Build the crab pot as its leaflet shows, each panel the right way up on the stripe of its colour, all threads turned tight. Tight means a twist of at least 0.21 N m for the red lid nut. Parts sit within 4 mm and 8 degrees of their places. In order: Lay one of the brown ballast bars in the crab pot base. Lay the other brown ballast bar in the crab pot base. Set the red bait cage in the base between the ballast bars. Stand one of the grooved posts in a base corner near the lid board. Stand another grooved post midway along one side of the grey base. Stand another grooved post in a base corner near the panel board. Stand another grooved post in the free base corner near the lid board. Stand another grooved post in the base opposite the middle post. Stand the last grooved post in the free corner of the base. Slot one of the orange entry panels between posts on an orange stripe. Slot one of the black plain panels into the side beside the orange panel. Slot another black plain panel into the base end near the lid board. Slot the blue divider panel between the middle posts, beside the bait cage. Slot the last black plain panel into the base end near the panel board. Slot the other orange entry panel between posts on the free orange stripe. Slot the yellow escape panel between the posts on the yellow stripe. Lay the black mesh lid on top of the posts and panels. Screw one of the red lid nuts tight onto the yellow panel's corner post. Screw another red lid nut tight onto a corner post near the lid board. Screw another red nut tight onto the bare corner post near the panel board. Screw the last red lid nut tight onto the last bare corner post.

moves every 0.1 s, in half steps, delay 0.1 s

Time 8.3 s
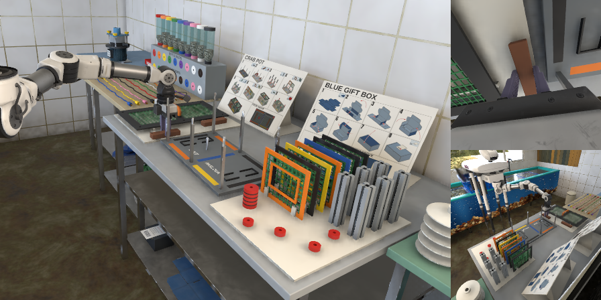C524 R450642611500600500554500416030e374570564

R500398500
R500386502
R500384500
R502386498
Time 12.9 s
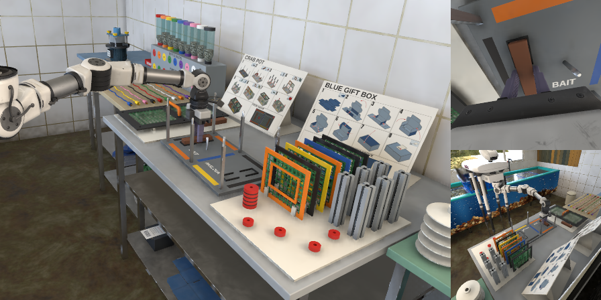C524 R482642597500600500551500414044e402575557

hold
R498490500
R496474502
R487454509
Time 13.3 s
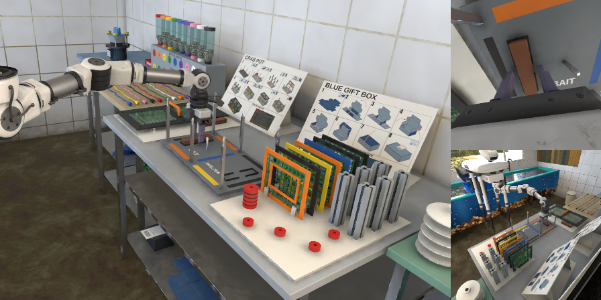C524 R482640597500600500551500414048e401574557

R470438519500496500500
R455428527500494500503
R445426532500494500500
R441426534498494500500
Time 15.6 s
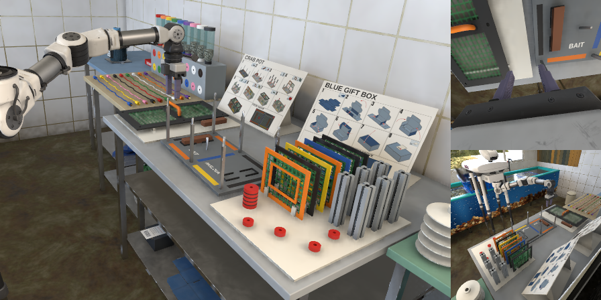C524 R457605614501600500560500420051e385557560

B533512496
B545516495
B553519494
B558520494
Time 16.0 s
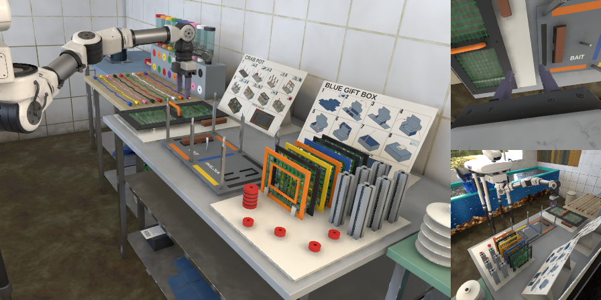C524 R470605627501600500559500419051e397557574

B559520494
B556519494
B549517494
B539514495
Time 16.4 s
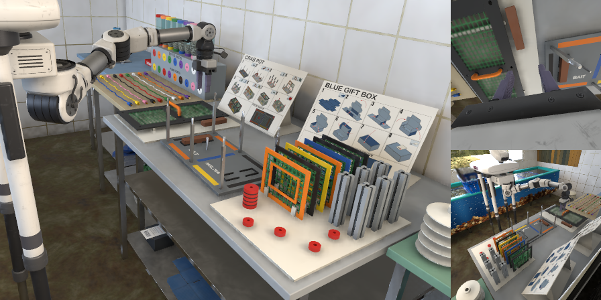C524 R488605645500600500557500418051e414557593

B527510497
B513505499
hold
hold
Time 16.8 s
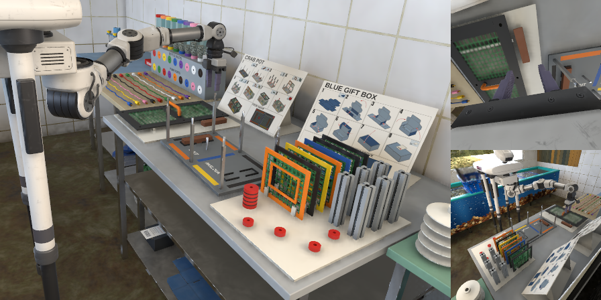C524 R494605650500600500557500418051e420557599

R500498498
hold
hold
hold
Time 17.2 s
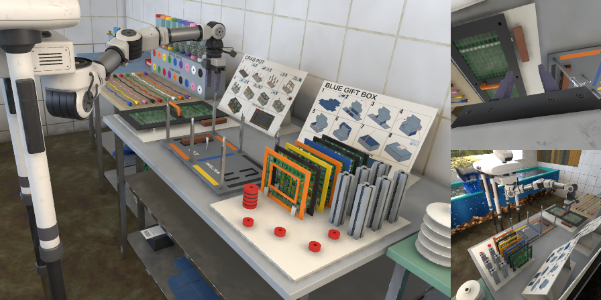C524 R493605650500600500557500418051e419557598

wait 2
R500520500500500500486
R498542502
R498570504
R498586504
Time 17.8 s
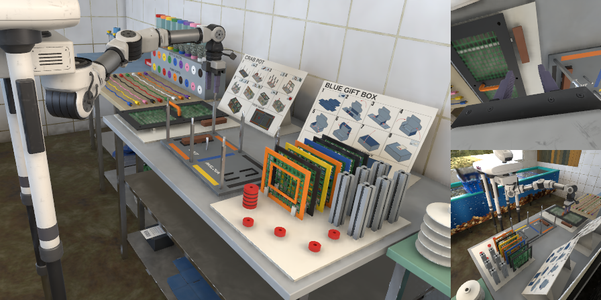C524 R493611650500600500557500418037e418560600

R496598504
R497598506500498500500
R497594506
R498586504
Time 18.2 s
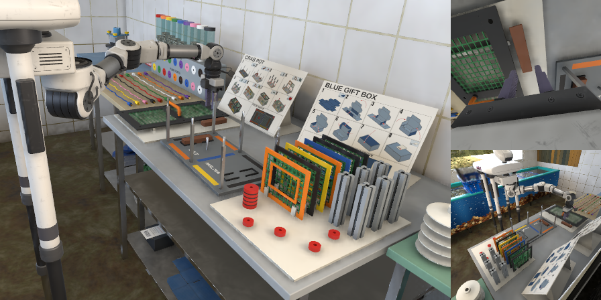C524 R493633651500600500557500418037e417570602

R498568502
R500546500
R500524500
hold
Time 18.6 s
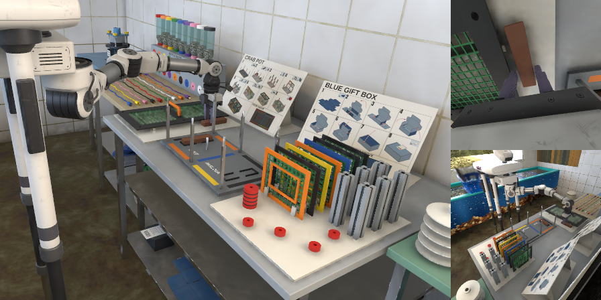C524 R493644652500600500557500418037e417575603

hold
R500498500500500500463
hold
hold
hold
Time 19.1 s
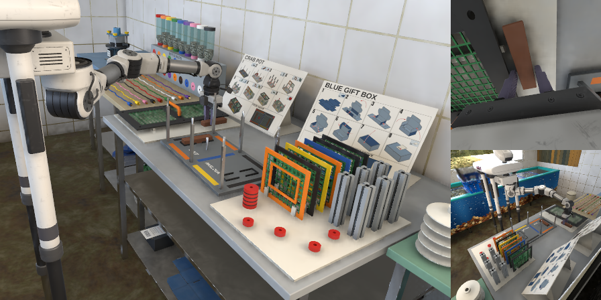C524 R492644652500600500557500418034e417575603

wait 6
R500498500
hold
hold
R500478500
R500454500
R500424500
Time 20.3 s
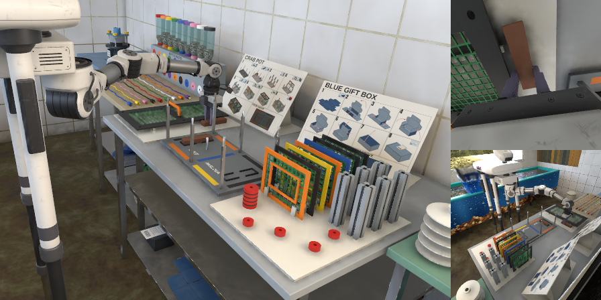C524 R492642652500600499557500418030e417573603

R500402498
R500388498
R503388492
R504392479
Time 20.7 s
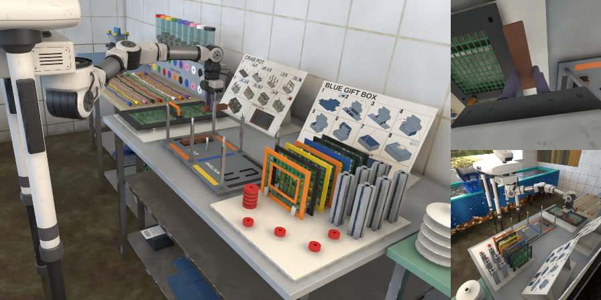C524 R492622651500600499557500418030e417563601

R508398465
R510410445
R514424428500502500500
R517444412
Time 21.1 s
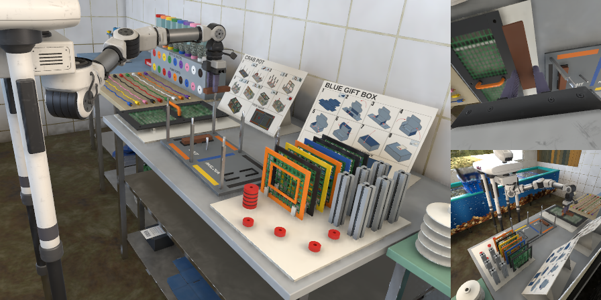C524 R494603642500600500557500418030e415553598

R522462401500502500500
R521480397500502500500e481482496
R523488395e488498501
R521496393500502498500
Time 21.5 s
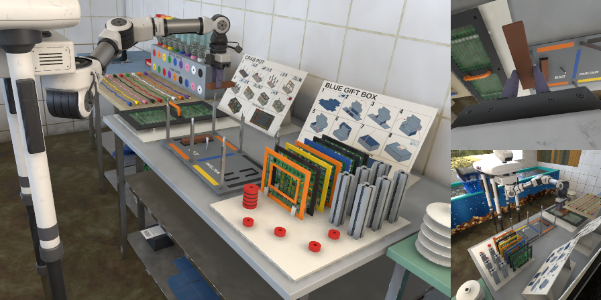C524 R498596621499600500556500417030e412548597

R521496393
R521496393500502500500e510510501
R523496393e518516502
R523498395e522502496
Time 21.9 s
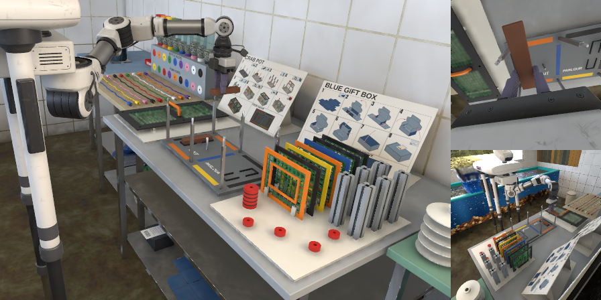C524 R502596599499600500555501416030e413549597

R523496393500502498500
R523496393500504498500
R523496393e539504492
R523496395e548516493
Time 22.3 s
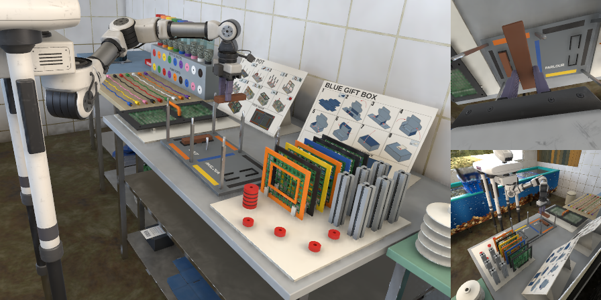C524 R507596577500600500554500416030e420548595

R521496395500502500500e549508487
R521500393
R521504393500502498500
R519518397500502498500
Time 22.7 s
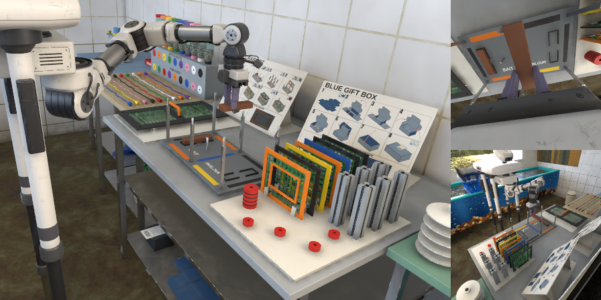C524 R511596554499600500553500415030e431548591

R520534405
R517556418500502500500
R515574430
R509588451
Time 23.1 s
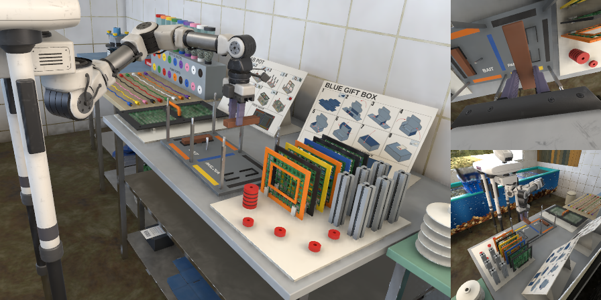C524 R515606535499600500551500414030e442551586

R505596469
R502598486
R501592494
R500570500
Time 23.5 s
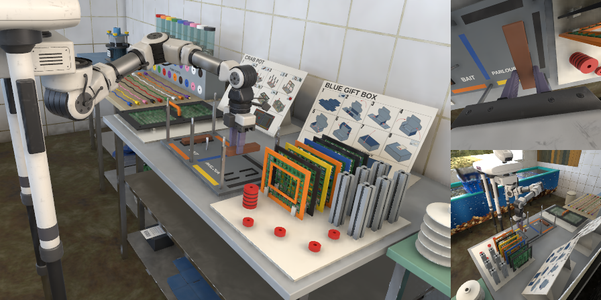C524 R516627529499600500551500414030e447560586

R498544502
R498518502
R500504500
hold
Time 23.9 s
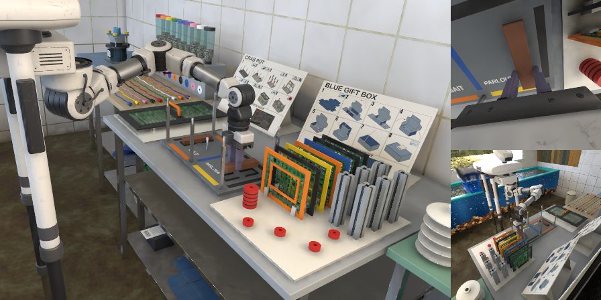C524 R516636529499600500551500414030e448563587

hold
R500504504
R501512508
R503518510
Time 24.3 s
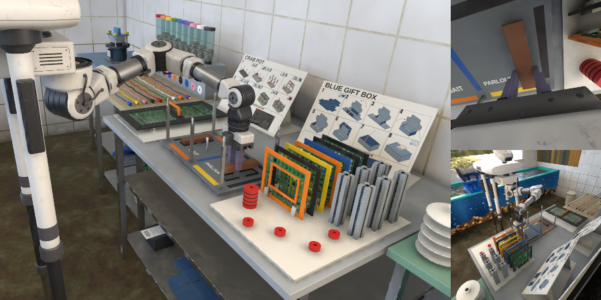C524 R516637529499600500551500414030e448564587

R503518508
R500514504
R500510502
R500508500
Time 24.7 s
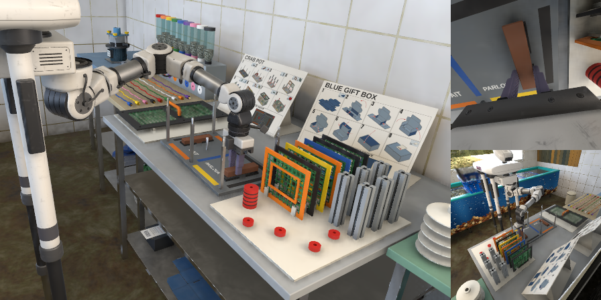C524 R516641531499600500551500414030e448566587

R500508500
hold
hold
hold
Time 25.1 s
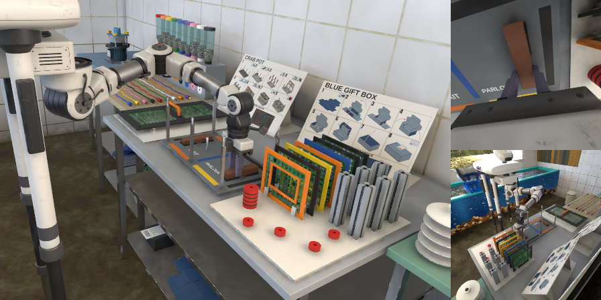C524 R516642531501600500551500414030e448566587

R500492500
R498484500
R496484498500500498500
R494490497502500496500
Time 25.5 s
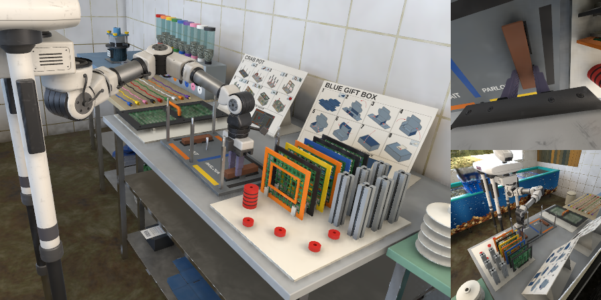C524 R516640531500600500551500414030e447565588

R496498496
R498504498
R500508498
R500508498
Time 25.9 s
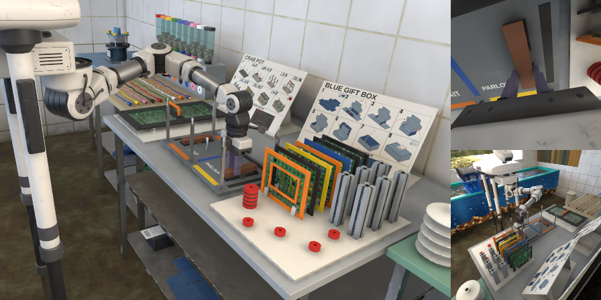C524 R515641530501600500551500414030e447565588

R500504500
hold
R500500500502500498500
hold
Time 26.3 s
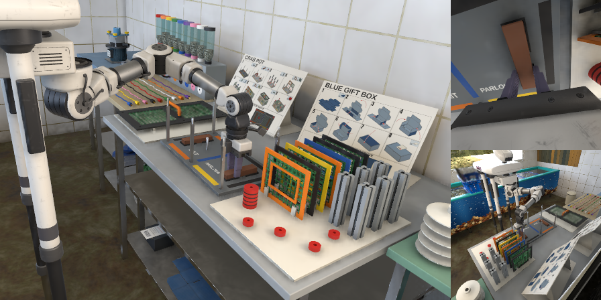C524 R515642530501600500551500414030e447566588

hold
R500496500
hold
hold
R500498500500500500500
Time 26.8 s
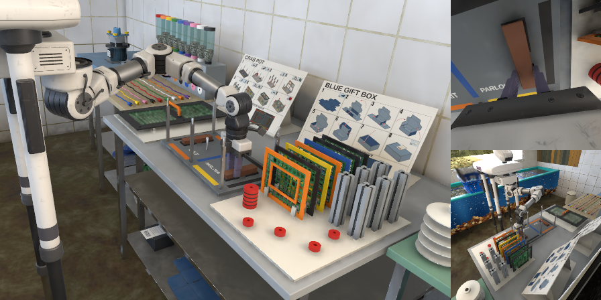C524 R515642530501600501551500414030e447565588

R500500500500500500518
hold
hold
hold
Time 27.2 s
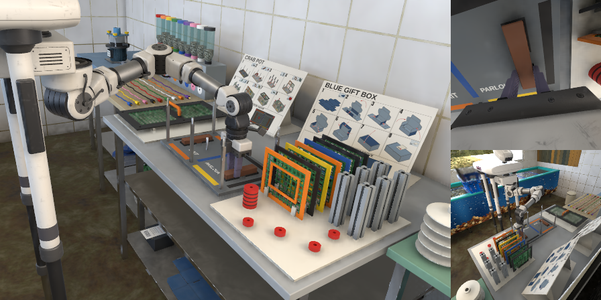C524 R515642530501600500551500414030e447566588

hold
hold
hold
R500484500
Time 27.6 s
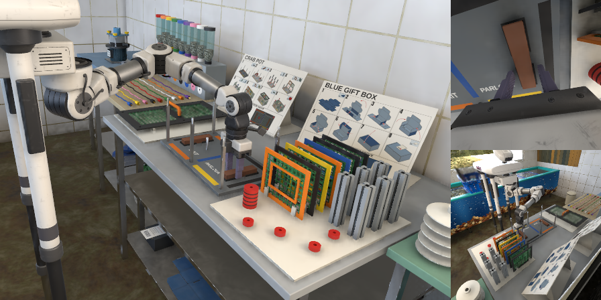C524 R515642530501600500551500414048e447565588

R500464500
R500434498500502500500
R501410494500504500500
R506404479500512500500
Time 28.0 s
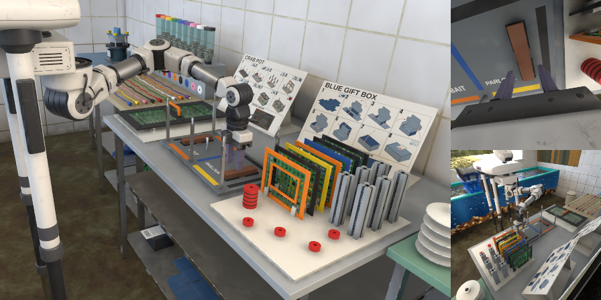C524 R515630530501600501550500414048e446559587

R510414461500520500500
R516444442500530502500
R521474429500536502514
R522500423500538502500
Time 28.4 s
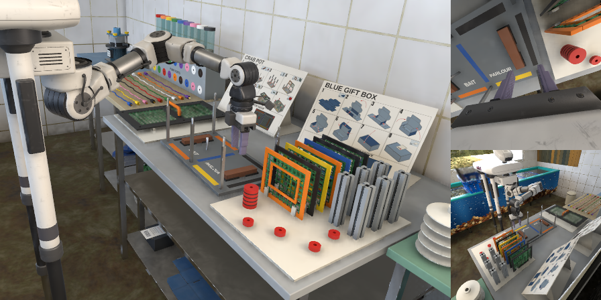C524 R518617519501600501532500405048e452554580

R522514421500540500500
R522524423500540500500
R522530423500540500500
R520530425500538500500
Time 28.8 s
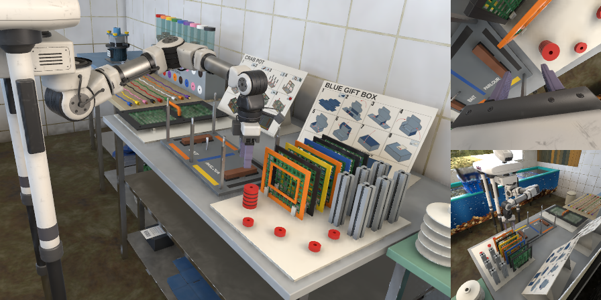C524 R523622500500600501500501400062e463558570

R518528428500536500500
R516522444500530500500
R512514461498522500500
R506508479
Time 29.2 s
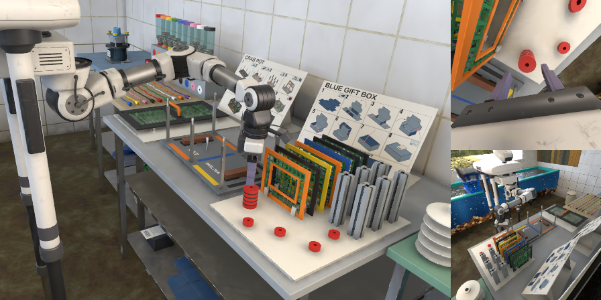C524 R526626490500600500481500402062e471562562

R503502492
hold
hold
R499516506
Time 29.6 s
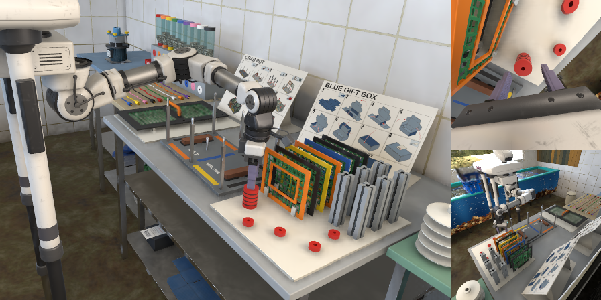C524 R526626489500600500480500402062e471562561

R499534512
R499548512502502500500
R499550506
R500546500500500500500
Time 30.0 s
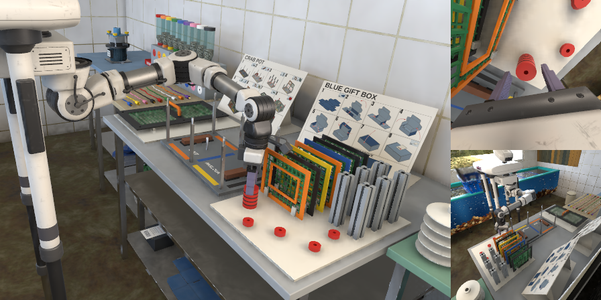C524 R526635491500600501480501402062e472566562

R500540500
R500524500
hold
hold
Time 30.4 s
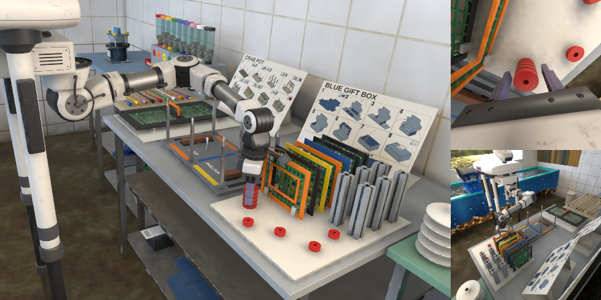C524 R526640491500600500480500402062e472569562

R500500500500500500460
R500500500500500500460
R500500500500500500460
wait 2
R500500500500500500460
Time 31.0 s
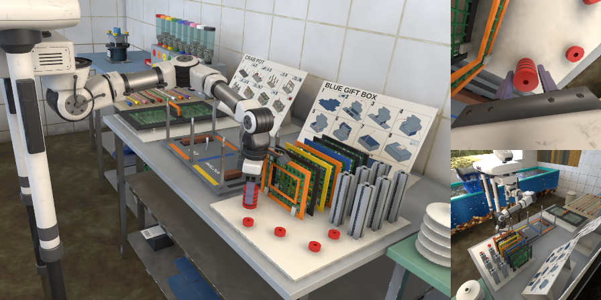C524 R526640491500600500480500402039e472569562

R500500500500500500490
R500500500500500500490
R500500500500500500490
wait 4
R500480500
R500456502
R497428510500498500500
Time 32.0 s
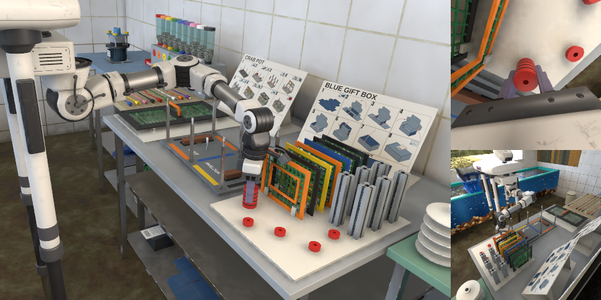C524 R526638491500600500480500402038e472567562

R490414523500494500500
R481422546500488500500
R471442569500482500500e451472553
R465468588500478500500
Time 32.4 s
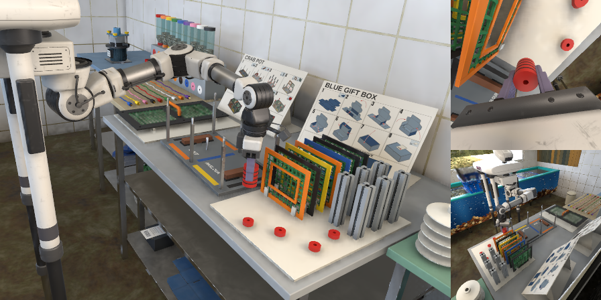C524 R523622498501600500486500401038e464559569

R462488599500476500500
R461500603500474502500
R461504603500474502500
R460504601500474500500
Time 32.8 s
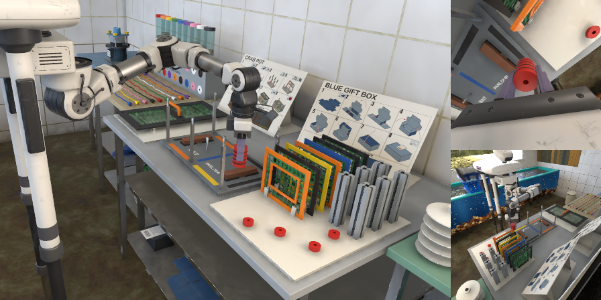C524 R516619518500600500504500400038e449557584

R460504601500474500500
R461504603500474500500
R461506603500474502500
R461506603500476502500
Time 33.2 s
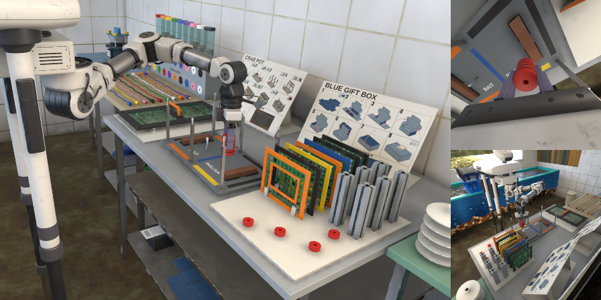C524 R508620540501600500523500403038e432557594

R460504601500476500500
R460504601500474500500e420508527
R460504601502474500500e424510522
R462504599502476500500
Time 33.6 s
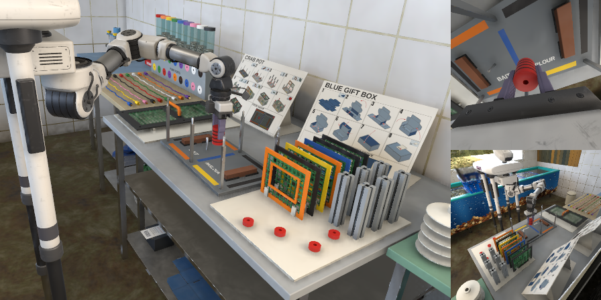C524 R498621564501600500543500410038e415558600

R463504590500478500500
R471504569500482502500
R481502548500488502500
R493500525502494500500
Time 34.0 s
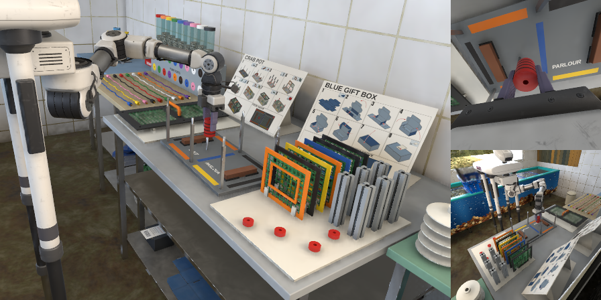C524 R493622578500600500553500416038e405559602

hold
hold
hold
R500510498
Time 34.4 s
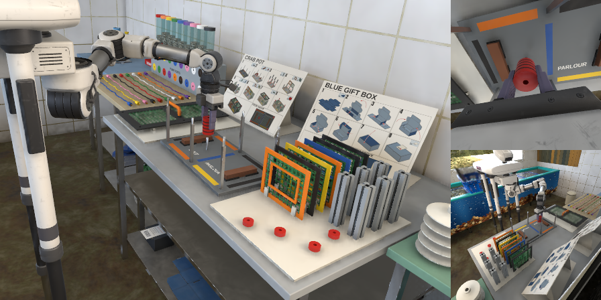C524 R492622580501600501555500416038e404559602

R498520496
R500522496
R500516498
R500514500
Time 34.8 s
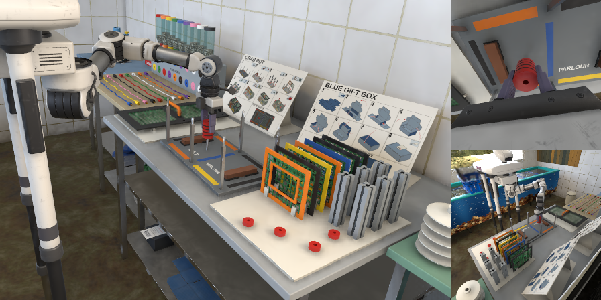C524 R492626580501600501555500416038e404560602

R500512502
R500508500
R500502500
hold
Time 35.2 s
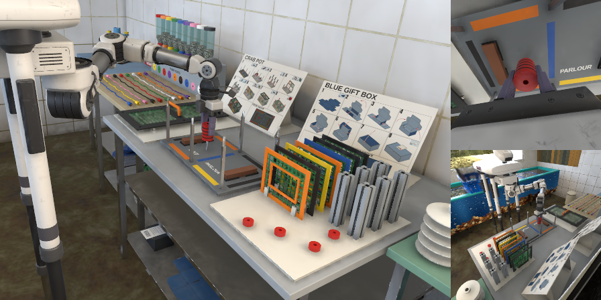C524 R492628580500600501555500416038e404561603

hold
R500512500
R500526500
R500538500
R500538500
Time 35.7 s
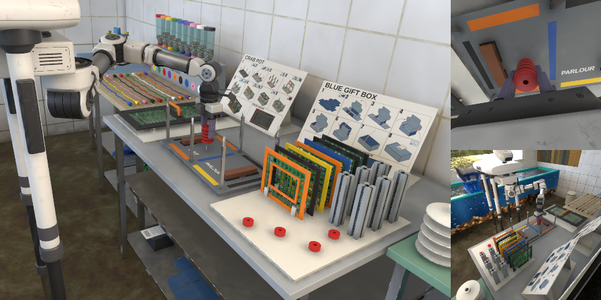C524 R492632580500600501555500416038e405563603

R500530498
R500522498
R500516500
R500512500
